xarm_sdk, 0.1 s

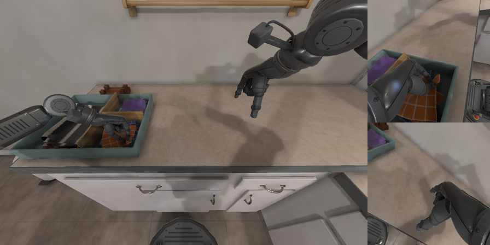R 404 -185 217, -9 8 -99, 99 8 -9, 69, tips 15 -11 123, 15 103 124, 6 44 74, -10 40 66, -21 39 60. L 408 244 34, -26 -26 -93, -71 70 0, 0, tips 16 -41 123, 17 -55 124, 7 -45 63, -11 -43 56, -22 -42 51. Base. Head 0 42. Camera 91 1 434, 72 0 -69, 0 -100 0
right.set_servo_cartesian([403.7, -185.2, 217.0, -174.9, -4.9, 93.9])
right.set_gripper_position(612)
right.move_thumb(14.9, -10.7, 123.3)
right.move_index(14.8, 103.3, 124.5)
right.move_middle(6.1, 43.5, 74.0)
right.move_ring(-9.8, 40.4, 66.4)
right.move_little(-21.3, 39.4, 59.8)
left.set_servo_cartesian([408.2, 244.0, 34.0, 179.8, -22.0, -134.4])
left.set_gripper_position(0)
left.move_thumb(16.3, -40.5, 122.9)
left.move_index(16.7, -54.6, 123.6)
left.move_middle(6.6, -45.3, 63.1)
left.move_ring(-10.5, -42.9, 56.3)
left.move_little(-22.0, -41.8, 51.1)
base.move(0.0, 0.0, 0.0)
head.move(0.1, 42.0)

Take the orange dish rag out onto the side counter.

right.set_servo_cartesian([403.6, -185.2, 217.1, -174.9, -4.9, 93.9])
right.move_index(14.9, 104.4, 124.1)
right.move_middle(6.6, 43.7, 74.6)
right.move_ring(-9.8, 40.4, 66.5)
right.move_little(-21.1, 39.4, 59.9)
left.set_servo_cartesian([411.7, 247.7, 54.1, 179.8, -22.0, -134.4])
left.move_thumb(17.1, -53.2, 118.1)
left.move_index(18.7, -43.0, 118.8)
left.move_middle(6.5, -45.4, 63.1)
left.move_ring(-10.7, -43.1, 56.2)
left.move_little(-21.6, -41.8, 51.0)
base.move(0.0, 0.2, 0.0)
